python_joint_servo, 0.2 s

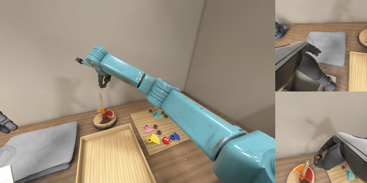R joints 99 19 -60 63 33 -95 92, 731 -210 283, 32 19 -93, 57 -82 3, 12, tips 14 28 124, 15 66 125, 7 45 63. L joints 95 20 -47 76 64 -115 76, 586 131 284, -31 -40 -86, -79 -40 47, 96, tips 15 12 123, 21 -106 124, 4 -106 125. Torso joints 228. Base. Head -36 28. Camera 176 -53 530, 72 -51 -47, -58 -81 0
right.servo_j([1.727, 0.325, -1.048, 1.102, 0.575, -1.660, 1.603])
right.gripper.move(0.012)
right.move_thumb(0.014, 0.028, 0.124)
right.move_index(0.015, 0.066, 0.125)
right.move_middle(0.007, 0.045, 0.063)
left.servo_j([1.666, 0.353, -0.814, 1.322, 1.115, -2.012, 1.335])
left.gripper.move(0.096)
left.move_thumb(0.015, 0.012, 0.123)
left.move_index(0.021, -0.106, 0.124)
left.move_middle(0.004, -0.106, 0.125)
torso.move(0.228)
base.move(0.000, 0.000, 0.000)
head.move(-0.621, 0.492)

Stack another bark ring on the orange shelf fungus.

right.servo_j([1.726, 0.326, -1.048, 1.104, 0.575, -1.660, 1.603])
right.gripper.move(0.000)
right.move_thumb(0.015, 0.033, 0.123)
right.move_index(0.016, 0.062, 0.124)
right.move_middle(0.007, 0.045, 0.065)
